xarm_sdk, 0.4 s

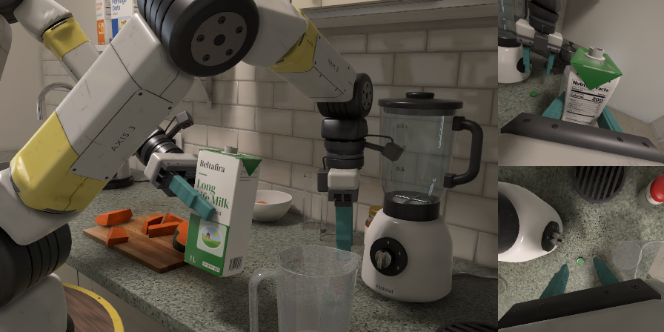R 566 -361 117, 4 -3 -100, -86 -50 -2, 56. L 392 -231 190, 3 -91 -41, -98 -11 16, 59. Camera -112 -790 415, 70 69 -20, 70 -71 1
right.set_servo_cartesian([566.2, -360.7, 116.6, -178.8, -2.7, -59.8])
right.set_gripper_position(434)
left.set_servo_cartesian([391.8, -230.7, 190.5, 159.2, -63.7, -65.0])
left.set_gripper_position(455)

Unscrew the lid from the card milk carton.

right.set_servo_cartesian([569.7, -446.6, 149.9, -173.9, -13.6, -60.5])
right.set_gripper_position(542)
left.set_servo_cartesian([343.1, -269.9, 224.0, 135.6, -56.8, -53.3])
left.set_gripper_position(410)
